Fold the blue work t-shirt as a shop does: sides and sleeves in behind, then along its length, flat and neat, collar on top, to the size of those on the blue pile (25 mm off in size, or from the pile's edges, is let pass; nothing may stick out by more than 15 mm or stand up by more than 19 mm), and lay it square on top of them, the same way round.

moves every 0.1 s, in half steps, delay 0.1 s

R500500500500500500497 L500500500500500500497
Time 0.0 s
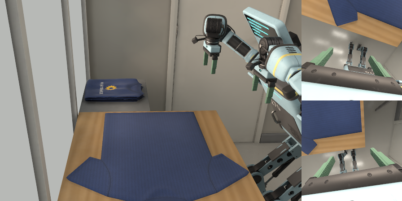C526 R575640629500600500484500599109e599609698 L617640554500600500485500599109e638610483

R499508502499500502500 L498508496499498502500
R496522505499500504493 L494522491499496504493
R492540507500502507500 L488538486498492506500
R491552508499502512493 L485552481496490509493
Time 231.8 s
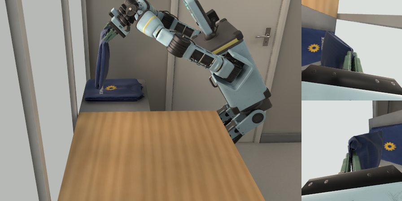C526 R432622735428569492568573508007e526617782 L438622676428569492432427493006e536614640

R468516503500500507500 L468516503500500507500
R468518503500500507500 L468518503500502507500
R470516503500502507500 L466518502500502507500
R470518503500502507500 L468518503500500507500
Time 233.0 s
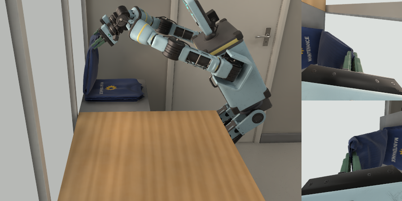C526 R417631736422561492561579506007e524624775 L423630677421561492439421494006e531621648

hold
hold
hold
hold
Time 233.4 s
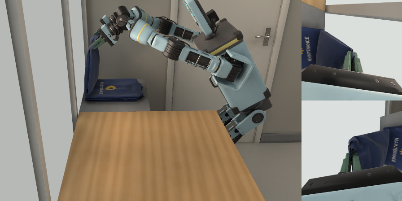C526 R417631736422561492561579506007e524624775 L423630677421561492439421494006e531621648

hold
hold
hold
hold
R493498500500500503500 L494500498500500503500
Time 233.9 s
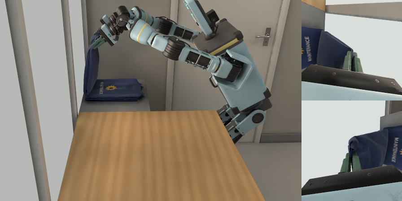C526 R417631736422561492561579506007e524624775 L423630677421561492439421494006e531621648

R487500497499500504500 L488500496499500504500
R480502493500500507500 L479502494498500509500
R473504492499500512500 L476504495499500512500
R473506492500500513500 L476508492499498512500
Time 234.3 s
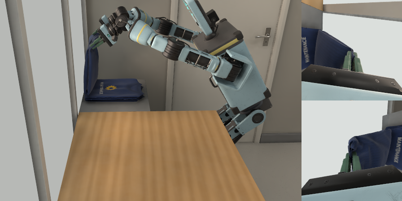C526 R414631735419558492558581506007e524625770 L420631676419558492442418494006e531623649

R476510495500500513500 L478510493500498513500
R484514495499500512500 L482514497499500512500
R487522497500500507500 L488520496500500507500
R491528498499500504500 L492528497499500504500
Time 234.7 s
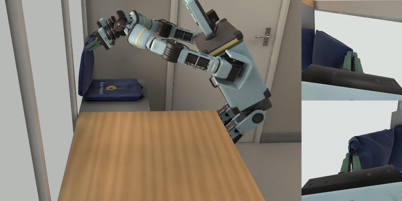C526 R409634733415551491551586505007e523628770 L416634675415551491449414495006e530626647

R496530499 L496532499e501506486
R506528502 L507528500500500503500e501504473
R519524502 L519522502e501506463
R526520502 L526520502e502502464
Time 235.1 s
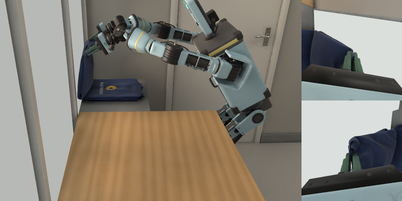C526 R410641734414550491550587505007e522631778 L417641675414549491451413495006e530628642

R528520503 L528518503e506498466
R529518505 L529516502
R530516503 L529516502
R529514502 L528514503
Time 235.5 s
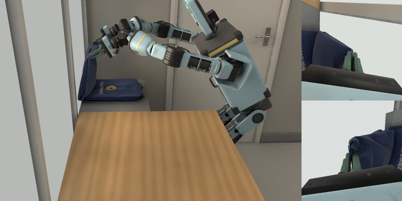C526 R416644734414550491550587505007e522632788 L422644675414549491451413495006e532628634

R528516503 L528514503
R528516503 L529514502
R529514505 L530516503
R530514503 L529514502
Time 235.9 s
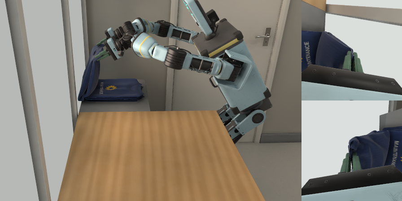C526 R422648735414550491550587505007e523632796 L429647676414549491451413495006e533628629

R529514502 L528514503e509492482
R528516503 L528516503e508494483
R528516503 L529516505e505502484
R528518503 L529520502e503516480
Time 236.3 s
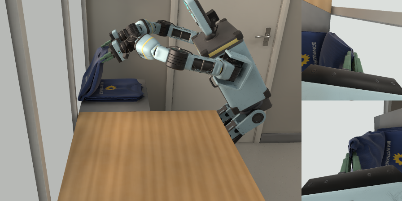C526 R429651736414550491550587505007e524633801 L435651677414549491451413495006e535628625

R526518502 L526518502e500528480
R527520501 L526518502e498534483
R528520503 L526518502e498532486
R528520503 L526520502e501534483
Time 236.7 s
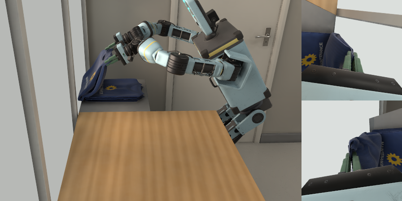C526 R435655736414550491550587505007e525635806 L441655678414550491451413495006e535634621

R526520502 L526520502e498536486
R524518501e501504508 L526520502e500538487
R524522501e503504515 L526522502e500540487
R525520504 L523520503e501542488
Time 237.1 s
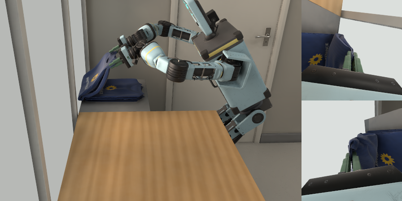C526 R440660737414550491550587505007e526636809 L447660678414550491451413495006e535643618

R525522504 L523520503e500540493
R524524501 L523524503499500502500e501542496
R523522503499500502500 L522522501e503542492
R523524503 L522524501500500503500e502546497
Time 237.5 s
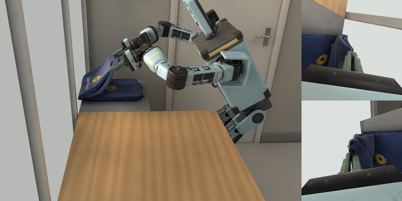C526 R446664737414550491549587505007e527638813 L452664679413549491451413495006e535652616

R523526503500500503500 L523526503e504544495
R520522503 L520522503e504542498
R520524503 L522524501e506544499
R522522501 L520524503499500502500e506546502
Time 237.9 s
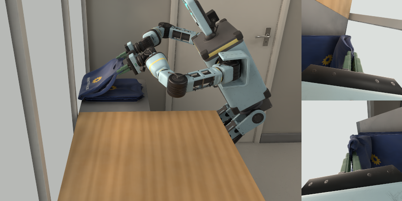C526 R451670738413548491548587505007e527641815 L457670679413549491452413495006e536661616

R522526501 L520526503e508548503
R522526501 L522526504500500503500e509548504
R520524503500500503500 L522524501e510546503
R520526503 L522524501e512546504
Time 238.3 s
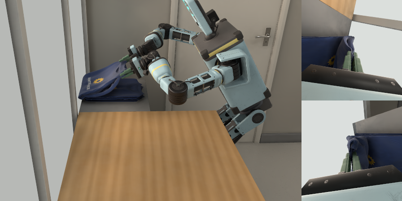C526 R455675739413548491548588505007e528644817 L462676680413548491453412495006e538672616

R522524501 L520524503e512546507
R520522503 L519522502e512542507
R519522502 L519522502499500502500e514544508
R514516501499500502500 L513516503e511536509
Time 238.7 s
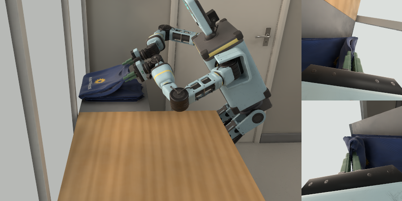C526 R460681739413548491547588505007e528646818 L466681680412547491453412495006e541682618

R509512502 L509514502e510526507
R504506501 L506506499
L503502500
hold
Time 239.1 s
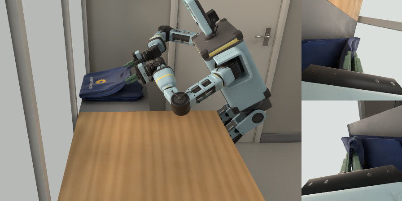C526 R461683739412547491547588505007e528647819 L468683681412547491453412495006e542685618

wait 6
R502500501
Le494480491
Le489456481
L500500500e489444479
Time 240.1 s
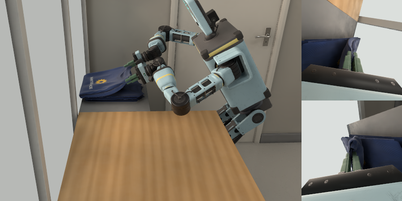C526 R462683739412547491547588505007e529647819 L468683681412547491453412495006e541681616

Le489442481
Le491442483
Le491446488
Le494450488
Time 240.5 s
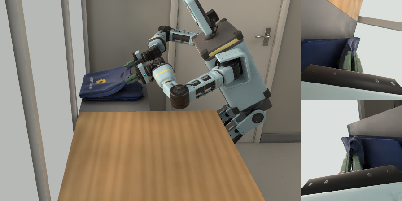C526 R462683739412547491547588505007e529647819 L468683681412547491454412495006e539668613

hold
hold
hold
hold
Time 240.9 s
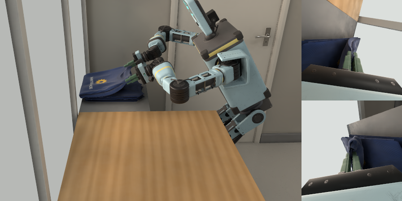C526 R462683739412547491547588505007e529647819 L468683681412547491453412495006e539665612

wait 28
R503498500 L504498501
R507496500 L507496500e502508501
R512496501 L512494501e502516504
R514496501 L514496501e502516504
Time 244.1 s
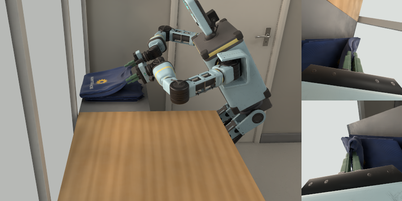C526 R463682740412547491547588505007e529647819 L469682681412547491453412495006e539666612

R516496502500498503500 L517496501502498501500e503516500
R516496502 L519496502e503514500
R519500502 L519500502e504518501
R517502501 L517502501e506522502
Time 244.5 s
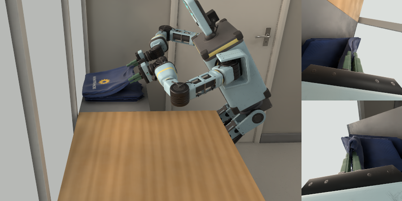C526 R467682740412546490546589505007e530647821 L473682681412547490454412494006e540670612

R514508501 L516508502e506524502
R513512503 L513512503500500503500e506524502
R512516501499500502500 L512514501e507526500
R510516500 L510514500e509526502
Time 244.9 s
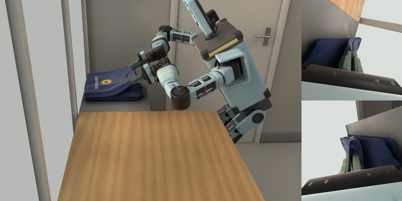C526 R470685740412546490546589505007e530649821 L476684682412546491454411494006e541675613

R507514500 L507516500499500502500e508524503
R507512500 L506514502e508524503
R504512501502500501500 L504512501e508524503
R503508500 L503508500e506520502
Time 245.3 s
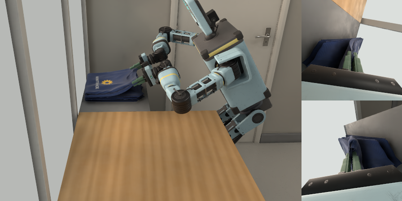C526 R471687740411545490545589505007e530650821 L478687682411546490455411495006e543681614

R503506500
L500500500
hold
hold
hold
